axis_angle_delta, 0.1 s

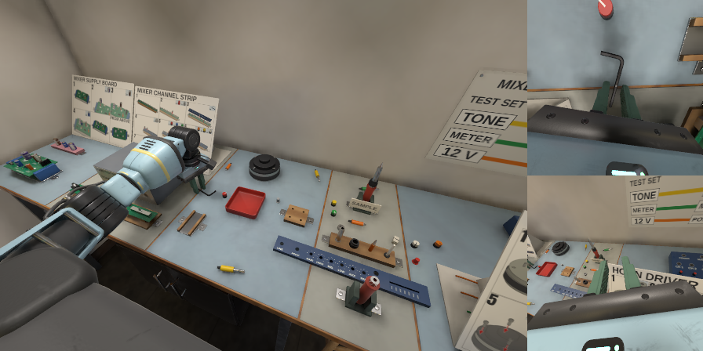R 499 -345 333, 84 33 -42, 37 -93 2, 25. L 588 459 12, 0 -2 -100, -97 26 0, 20. Base. Head 22 40. Camera 167 32 534, 71 29 -64, 37 -93 0

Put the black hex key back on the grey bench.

right position: 0.0 0.0 0.0
left position: 0.0 0.0 1.3; rotation: -1.00 0.05 0.05 0.1
base: 0.0 0.0 0.0
head: -0.1 0.0
